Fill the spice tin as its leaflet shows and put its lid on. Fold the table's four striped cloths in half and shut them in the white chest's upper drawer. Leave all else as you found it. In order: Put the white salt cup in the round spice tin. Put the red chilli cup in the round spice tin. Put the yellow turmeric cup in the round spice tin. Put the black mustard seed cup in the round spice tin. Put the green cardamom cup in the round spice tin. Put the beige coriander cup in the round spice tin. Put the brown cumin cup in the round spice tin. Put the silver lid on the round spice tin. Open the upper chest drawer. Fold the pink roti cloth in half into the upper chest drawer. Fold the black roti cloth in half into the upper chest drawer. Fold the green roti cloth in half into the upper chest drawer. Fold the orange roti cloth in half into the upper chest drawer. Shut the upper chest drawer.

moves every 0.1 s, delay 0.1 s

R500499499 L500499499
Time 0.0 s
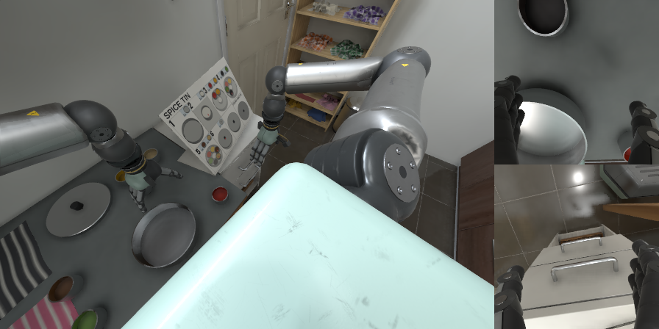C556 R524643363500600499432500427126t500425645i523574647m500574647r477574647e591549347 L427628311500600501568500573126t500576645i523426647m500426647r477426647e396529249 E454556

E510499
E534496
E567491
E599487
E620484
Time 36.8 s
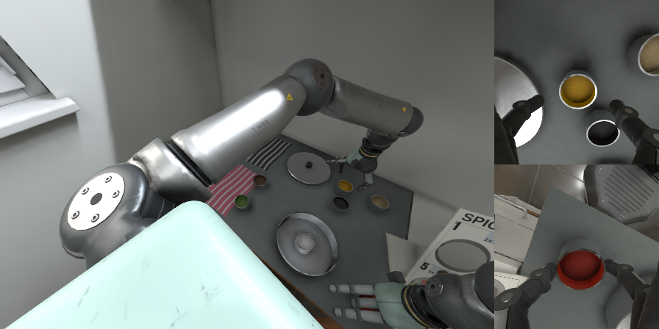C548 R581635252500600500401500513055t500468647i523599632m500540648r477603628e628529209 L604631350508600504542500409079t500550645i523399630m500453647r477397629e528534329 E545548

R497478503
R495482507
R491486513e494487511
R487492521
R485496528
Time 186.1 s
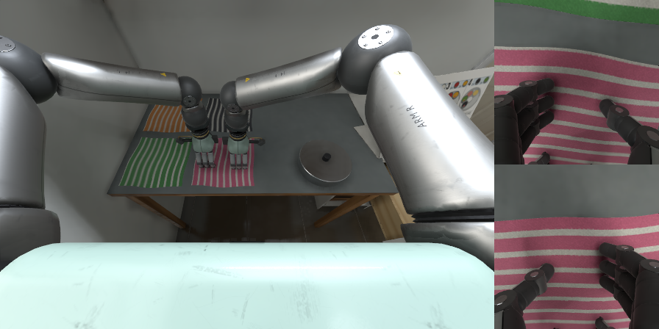C558 R494645346500600499501499400053t500464645i523535646m500535646r477535646e555536323 L462644349500600500499500600055t500537645i523465646m500465646r477465646e407536315 E500558

Rt500505500i500495500m500495500
Rt500505500i500495500m500495500r500495500 Lt500495500i500505500m500505500r500505500
Rt500505500i500495500 Lt500495500i500505500m500505500r500505500
Rt500505500i500495500r500495500 Li500505500m500505500
Rt500505500i500495500r500495500 Lt500499500i500505500m500505500r500505500
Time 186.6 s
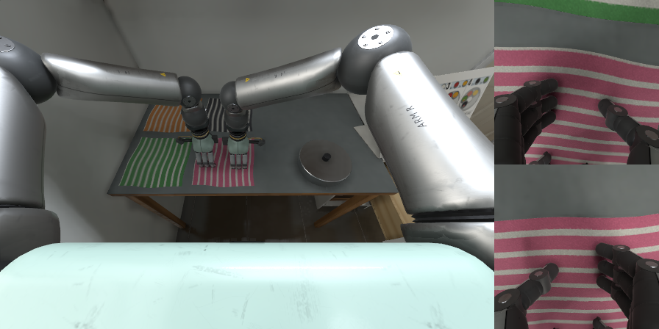C558 R494645345500600499501499400047t500470645i523530647m500534647r477531646e555536323 L462644350500600500499500600048t500536645i523471647m500470647r477467647e407536315 E500558

Rt500505500i500495500m500495500r500495500 Li500505500m500505500r500505500
Rt500506500m500495500r500495500 Li500505500m500505500r500505500
Rt500506500m500495500r500495500 Li500505500m500505500r500505500
Rt500506500i500499500m500495500r500495500 Li500505500m500506500r500506500
Rt500506500m500495500r500495500 Lt500499500i500505500
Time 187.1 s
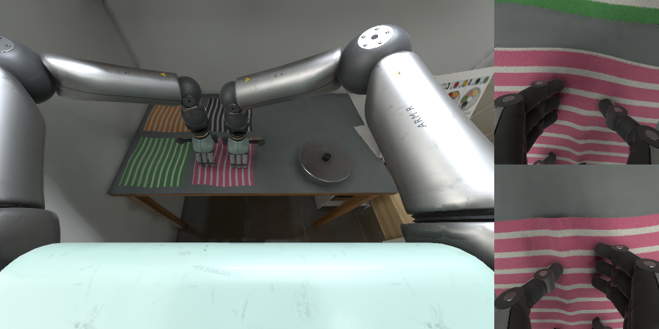C558 R494645346500600499501499400036t500475645i523530647m500529647r477524646e555536323 L462644349500600500499500600047t500536645i523478646m500472647r477469647e407536315 E500558

Rt500506500m500495500r500495500 L500503500i500505500m500501500r500506500
Rt500506499i500499499m500495500r500495500 Li500505500r500506499
Rt500502499i500499500m500495500r500495500 Li500505500r500503499
R501502498500499500500m500495500r500495500 Li500505500r500502499
Rm500495500r500495500 Li500505500
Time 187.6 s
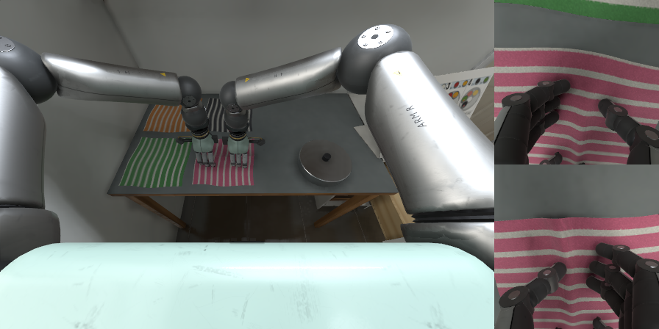C558 R494645346500600500501500400026t500479645i523531647m500523647r477517646e555536323 L462644349500600500499500600047t500536645i523485647m500471647r477473647e407536315 E500558

Rm500495500r500495500 Li500505500m500501500
Ri500501500m500495500r500495500 Li500505500
Rm500494500r500495500 Li500505500
Rm500499500r500495500 Lt500494499i500503499m500503499r500502500
Rr500495500 Lt500481495i500510496m500510497r500509498
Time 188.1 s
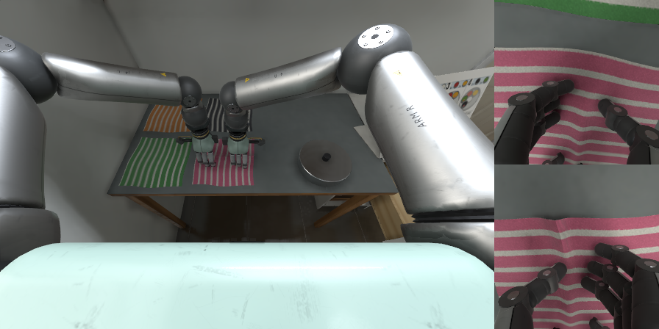C558 R494645346500600500502500400024t500479645i523531647m500520647r477509647e555536323 L462644349500600500498500600046t500535645i523488647m500472647r477473646e408536315 E500558

R501502501r500495500 Lt500469490i500516493m500516496r500516496
Rr500495500 Lt500467487i500518492m500517495r500517495
Rr500495500 Lt500475489i500515494m500515496r500518495
Rm500499500r500495500 Lt500484494i500512497m500512497r500513497
Rt500512496i500493499m500493498r500494497 Lt500492498i500509498m500510498r500510498
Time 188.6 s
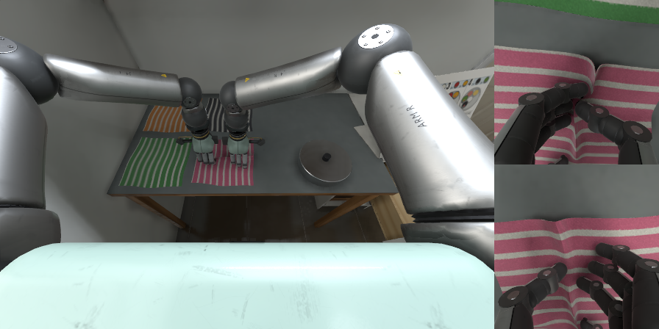C558 R494645345500600499502499400024t500479645i523531647m500521647r477505647e555536323 L462645349500600500499500600000t500503634i523507639m500490642r477492641e407536315 E500558

Rt500524490i500486497m500487495r500487493 Lt500493499i500507499m500511497r500507499
Rt500531483i500481495m500482493r500483490 Lt500492498m500513496r500506499
Rt500525486i500483496m500485495r500486493 Lt500491497m500514495r500506499
Rt500516491i500489497m500488496r500489495 Lt500491496m500515495r500506499
Rt500511495i500494499r500491497 Lt500490495m500516494r500507498
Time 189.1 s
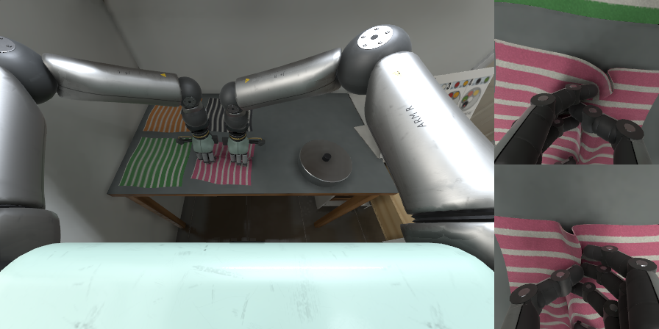C558 R494645346500600500502500400000t500501636i523513642m500510643r477492641e555536322 L462644349500600500499500600000t500500636i523514639m500489645r477498642e407536314 E500558

Rt500512494i500496499m500487496 Lt500490495m500517494
Ri500497499m500486495 Lr500506497
Rt500513493i500497500m500484495 Lt500489494m500517493r500507497
Rt500514492m500484494
Ri500498500m500483493 Lt500488493
Rt500515491i500498500 Lm500518493
Rt500515490m500482492
